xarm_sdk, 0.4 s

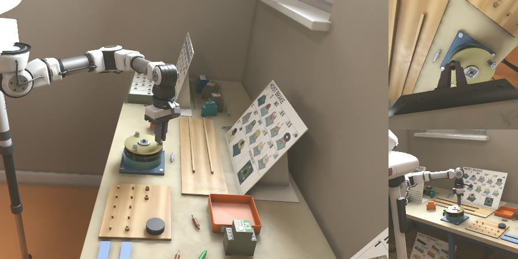R 737 -110 104, 0 0 -100, -76 -65 0, 12. Base. Camera 692 -1167 684, 13 88 -45, 99 -9 11
arm.set_servo_cartesian([737.2, -109.5, 104.0, 180.0, -0.1, -49.6])
arm.set_gripper_position(93)
base.move(0.0, 0.0, 0.0)

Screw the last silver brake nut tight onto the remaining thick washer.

arm.set_servo_cartesian([737.2, -109.6, 103.0, 180.0, 0.0, -42.4])
arm.set_gripper_position(208)
